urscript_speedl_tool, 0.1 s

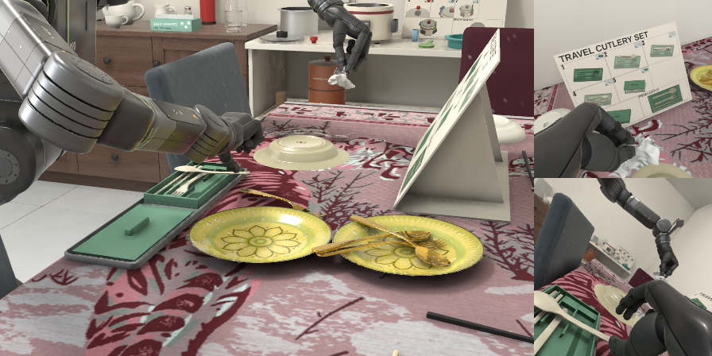R -56 388 1273, 20 81 55, 27 -58 76, 31, tips 15 25 124, 23 70 126, 6 70 125, -10 40 66, -22 39 60. L 166 258 1481, -14 90 -41, -94 0 33, 0, tips 19 -41 125, 25 -52 126, 6 -43 124, -11 -43 56, -22 -42 51. Base. Camera 1197, 0 32 95, 100 1 0

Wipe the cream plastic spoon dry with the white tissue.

speedl(in_tool([0.006, 0.000, 0.000, 0.00, 0.00, 0.00]), a=5) # right
rq_move(180) # right
set_thumb([0.000, -0.029, -0.005]) # right
set_index([0.000, 0.011, 0.000]) # right
set_middle([0.000, 0.018, 0.001]) # right
set_ring([0.000, 0.000, 0.000]) # right
set_little([0.000, 0.000, 0.000]) # right
speedl(in_tool([0.000, 0.000, 0.000, 0.00, 0.00, 0.00]), a=5) # left
rq_move(255) # left
set_thumb([0.000, 0.000, 0.000]) # left
set_index([0.000, 0.000, 0.000]) # left
set_middle([0.000, 0.000, 0.000]) # left
set_ring([0.000, 0.000, 0.000]) # left
set_little([0.000, 0.000, 0.000]) # left
set_base([0.000, 0.000, 0.00])
